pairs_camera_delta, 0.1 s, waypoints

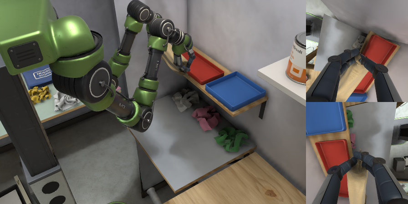R 144 -147 1251, 23 72 66, -85 48 -22, 0, tips 0 -2 145, 12 0 145, -12 9 147. L 25 -276 1401, 17 65 74, 65 -64 41, 0, tips 0 5 146, 12 -4 148, -12 -7 148. Base. Camera 1997, -7 -76 -64

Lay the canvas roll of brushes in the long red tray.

R: position x=+25 y=-18 z=+5 rotation rx=-2.0 ry=-2.3 rz=+2.9 grip=+1 thumb thumb_x=+0 thumb_y=+30 thumb_z=-22 index index_x=+0 index_y=-21 index_z=-13 middle middle_x=+0 middle_y=-29 middle_z=-16 | L: position x=+25 y=-18 z=+6 rotation rx=-0.5 ry=+0.0 rz=+2.8 thumb thumb_x=+0 thumb_y=-18 thumb_z=-10 index index_x=+0 index_y=+16 index_z=-8 middle middle_x=+0 middle_y=+15 middle_z=-7 | base forward=+0 left=+0 turn_left=+0.0
